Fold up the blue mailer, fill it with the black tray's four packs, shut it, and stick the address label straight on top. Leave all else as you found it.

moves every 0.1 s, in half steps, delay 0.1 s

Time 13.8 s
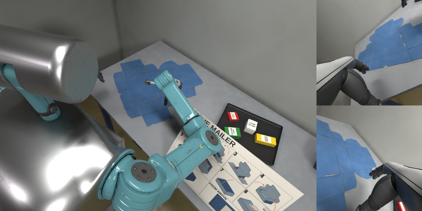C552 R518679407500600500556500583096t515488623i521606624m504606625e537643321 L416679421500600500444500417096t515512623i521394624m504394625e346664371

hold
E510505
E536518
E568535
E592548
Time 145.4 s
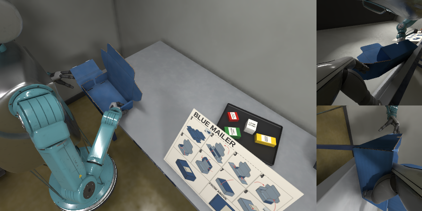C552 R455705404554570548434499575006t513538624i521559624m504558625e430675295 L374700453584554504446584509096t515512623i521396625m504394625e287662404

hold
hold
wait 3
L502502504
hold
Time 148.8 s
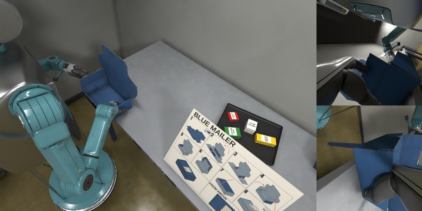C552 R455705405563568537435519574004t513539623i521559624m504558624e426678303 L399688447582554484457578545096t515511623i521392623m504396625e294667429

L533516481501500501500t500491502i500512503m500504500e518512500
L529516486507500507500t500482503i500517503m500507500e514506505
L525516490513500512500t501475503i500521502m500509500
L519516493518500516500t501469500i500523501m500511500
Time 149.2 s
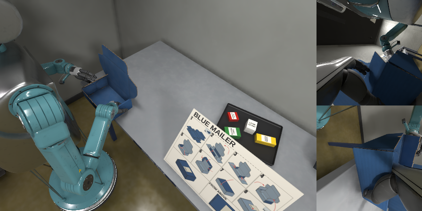C552 R455705405563568537435519574004t513539623i521559624m504558624e426678303 L407690443582554484458578546084t515501626i521402626m504401625e298670430

L515514495518500516500t501482499i500515500m500507500
L511512499515498513500t501486497i500513499m500506500
L511508499512498511500t501495498i500505499m500501500
L510508501509500508500t501490496i500514497m500511499
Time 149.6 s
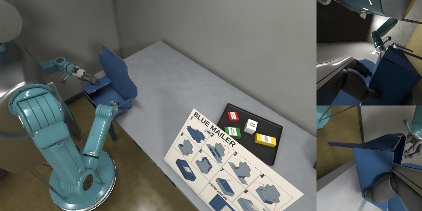C552 R455705405563568537436519574004t513539623i521559624m504557624e426678303 L409693443576564492450567555049t515480626i521419627m504412625e298669435

L510510504510500507500t501495499i500506499m500505500
L510510504512498505500t500501501i500498501m500498500
L511510502512498505500t500506502i500491501m500489501
L511510502512496505500t500506501i500491500m500490500
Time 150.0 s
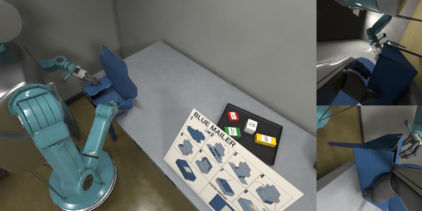C552 R455706404563568537436520574004t513539623i521559624m504557624e426678303 L410694443573569498446559559043t515478625i521423626m504417625e298667438

L509510502512496505500t500501500i500498500m500497500
L507508504514496505500t500501500i500501500m500499500
L509508505517496505500i500501500m500501500
L507508507519494503500t500501500m500502500
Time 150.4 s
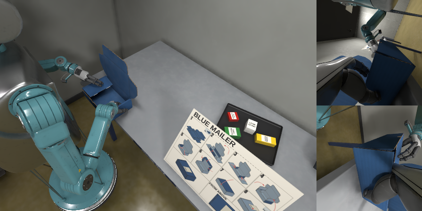C552 R455706404563568537436519574004t513539623i521559624m504557624e426679303 L412696444570571506442552563055t515483626i521415626m504409626e298667440

L507508507520494505500t500499498i501496499m500506500
L506508505520496507500m500511500
L509506505520496507500t500496499m500512500
L509508505522498509500m500512500
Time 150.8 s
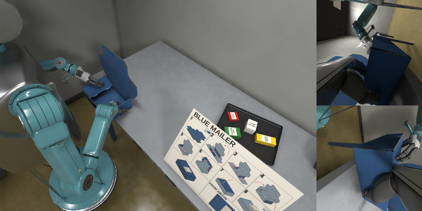C552 R454706405563568537436519574004t513539623i521559624m504557624e426679303 L413697446567572519438540568054t515482625i521411625m504415626e298667440

L506508505522498512500m500502500
L505506507522496512500t500497499m500499499
L506506508522496509500t500497499
L505506507520498507500t500497500m500499500
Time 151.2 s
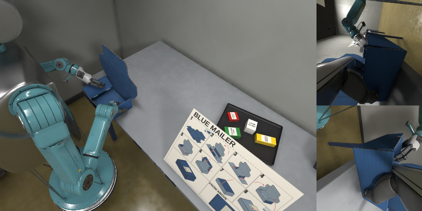C552 R454706405563568537436519574004t513539623i521559624m504557624e426679303 L414698447562572531435525572049t515479625i521410625m504420626e300669438

L503506506519498509500t500493500i500501500
L503506506519498509500t500497500i500506501m500502500
L503506506519498509500t500498499
L503506506520500510500t500498499i500508500m500504499
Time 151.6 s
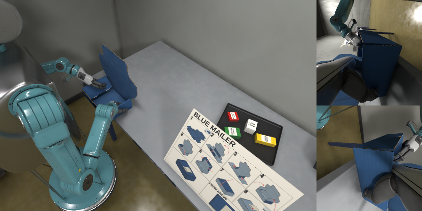C552 R454705405563568537436519574004t513539623i521559624m504557624e426679303 L415699448558570542433511573044t515473624i521409625m504419625e303671435

L503504503516500509500m500503500
Lt500499500
L500504503t500499500i500505500m500502500
Lt500499500m500502500
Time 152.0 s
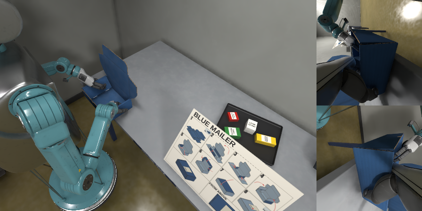C552 R454705405563568537436519574004t513539623i521559624m504557624e426679303 L415699449554568549433500574038t515472623i521414625m504422625e305673433

Lt500498500i500505500
L501504501i500505500m500502500
hold
Lt500499500i500505500m500502500
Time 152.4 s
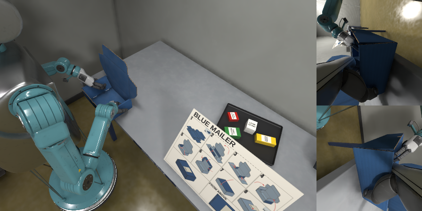C552 R454705405563568537436519574004t513539623i521559624m504557624e426679303 L415700449554568549432500574035t515470623i521415625m504424625e305673433

L500504503t500499500m500502500
Lt500498500i499505500
Lm500502500
L501502501i500505500m500502500
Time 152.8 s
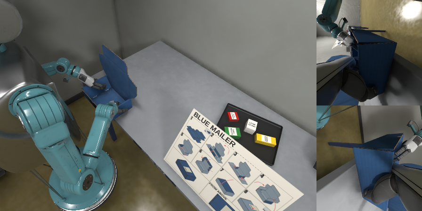C552 R454705405563568537436519574004t513539623i521559624m504557624e426679303 L415700449554568549432500574032t516469623i521417625m504425625e305673433

Lt500498500i500505500m500503500
Lt500496499i500506500
Lt500495499i500506500m500503500
Lt500494498i500507499m500504499
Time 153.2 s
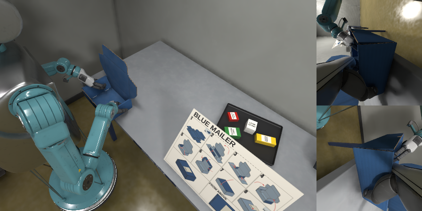C552 R454705405563568537436519574004t513539623i521559624m504557624e426679303 L415700449554568550432500574030t516468624i521419625m504427625e305673433

Lt501493498i500507499m500504499
Lt501491498i500507499m500504499
Lt501494499i500504500m500502500
Lt500499500i500500501m500499500
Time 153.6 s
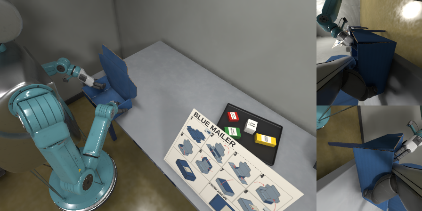C552 R454705405563568537436519574004t513539623i521559624m504557624e426679303 L415700449554568550432500574025t516466623i521423625m504429625e305673433

Lt500502500i500498500m500498500
Lt500502500i500497500m500497500
Lt500502500i500497500m500497500
Lt500502500i500498500
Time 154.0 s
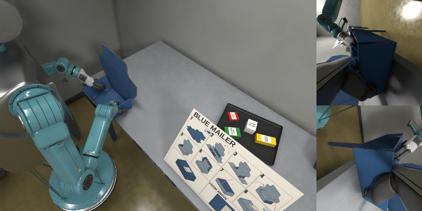C552 R454705405563568537436519574004t513539623i521559624m504557624e426679303 L415700449554568549432500574029t516468624i521421625m504427625e305673433

hold
hold
hold
L499502504
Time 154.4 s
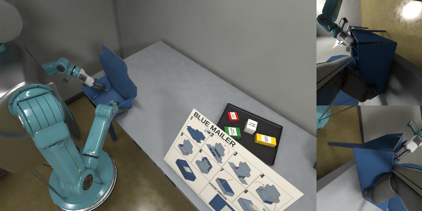C552 R454705405563568537436519574004t513539623i521559624m504557624e426679303 L415700449554568549432500574033t515470624i521418625m504425625e305673433

L497502506t500501501m500503500
Lt500500501i501500500m500500501
Lt500499501m499500500
Lt500497500i500501500m500500499
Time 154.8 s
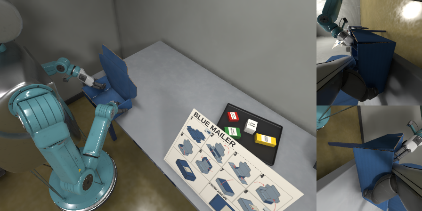C552 R454705405563568537436519574004t513539623i521559624m504557624e426679303 L414700449554568549432500574034t515470625i521417625m504424626e304673433

Lt500497500i500501500m500500499
Lt500497500
Lt500497500
Lt500497500i500501500
Lt500497500
Lt499497500
Lt500495498i500505500m500502500
Lt501483493i500514499m500506499
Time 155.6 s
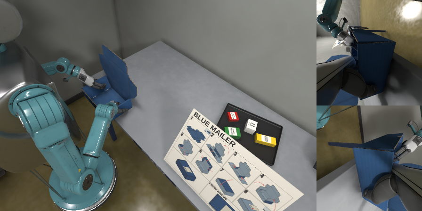C552 R454705405563568537436519574004t513539623i521559624m504557624e426679303 L414700449554568549432500574030t515465625i521416625m504424625e304673433

Lt503472487i499522497m500511497
Lt503475488i499518497
Lt504476488
Lt504475488i500512498
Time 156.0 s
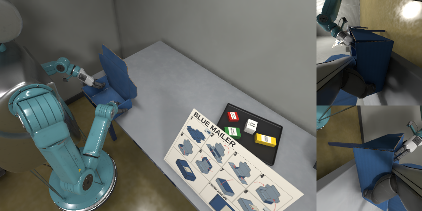C552 R454706405563568537436519574004t513539623i521559624m504557624e426678303 L414700450553568550432499574016t515460622i521427625m504430624e304673434

Lt504473487i500514497m501508498
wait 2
Lt504474487m500507498
Lt502487495i500507499m500503499
Lt500501500i500499500m500499500
hold
Lt500501500i500498500m500498500
hold
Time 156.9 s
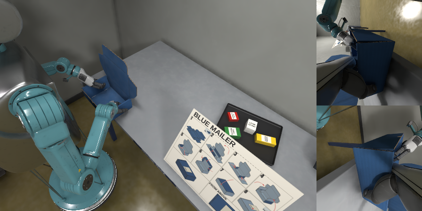C552 R454705405563568537436519574004t513539623i521559624m504557624e426679303 L414700450554568549432500574021t515464624i521425625m504429624e304673434

Lt500503500i500499500m500498501
Lm500503501
Lt500503500i500499500m500503501
Lt500503501m500504501
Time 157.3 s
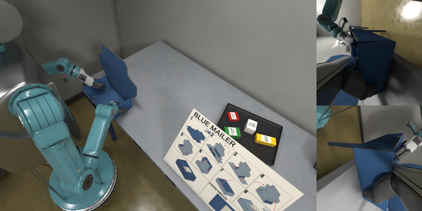C552 R454705405563568537436519574004t513539623i521559624m504557624e426679303 L414700449554568549432500574026t515467624i521423625m504429625e304673433

Lt500495499i500504500m500501500
Lt502482494i500513499m500505498
Lt503471487i500520496m500509496
Lt503472487i500519495m500510496
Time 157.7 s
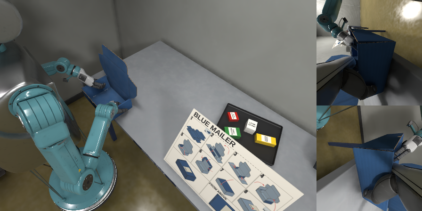C552 R454706405563568537436519574004t513539623i521559624m504557624e426679303 L414700450554568550432500574018t515463623i521428625m504431625e304673433

Lt503476490i499515496
Lt503474488i499516496m501509498
hold
hold
